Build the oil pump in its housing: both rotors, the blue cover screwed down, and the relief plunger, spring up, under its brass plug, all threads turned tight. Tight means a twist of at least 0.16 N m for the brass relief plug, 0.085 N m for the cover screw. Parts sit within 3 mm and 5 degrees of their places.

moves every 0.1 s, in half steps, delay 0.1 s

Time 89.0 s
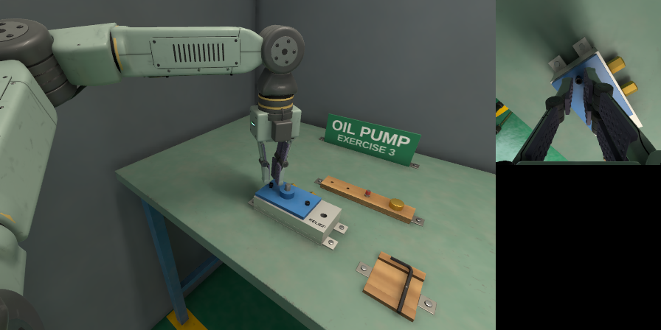C532 R512574358500600500590500544013e425515336

R500502500500428500500
R500508500500450500500
R500516500500468500500
R500516500500482500500
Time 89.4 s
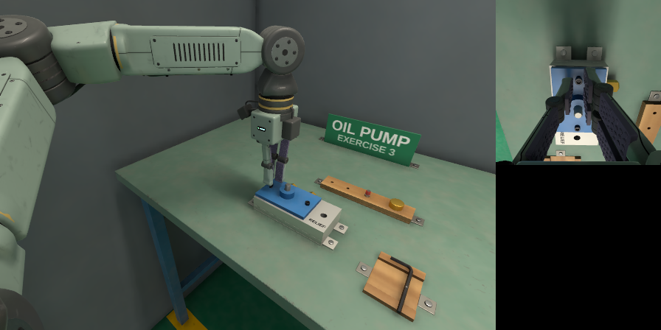C532 R512575358500600500559500581013e425514336

R500512500500490500500
hold
R500502500500498500500
hold
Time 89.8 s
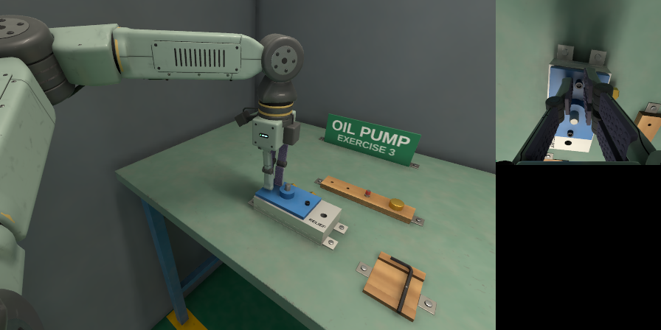C532 R512577358500600500553500585013e425514336

hold
R500500500500516500487
R498500500500536500500
R498500500500566500500
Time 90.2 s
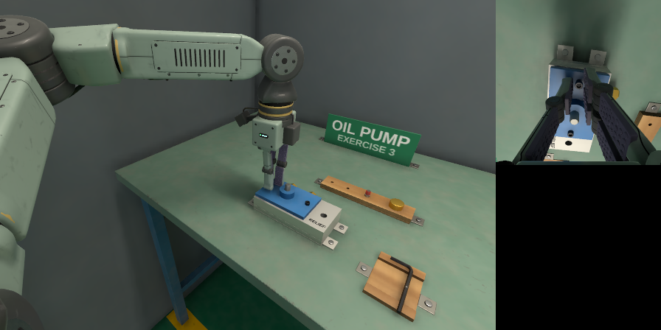C532 R512577358500600500563500578008e425515336

R498500500500592500500
R498500502500606500500
R500500502500608500500e500534510
R500500502500610500500
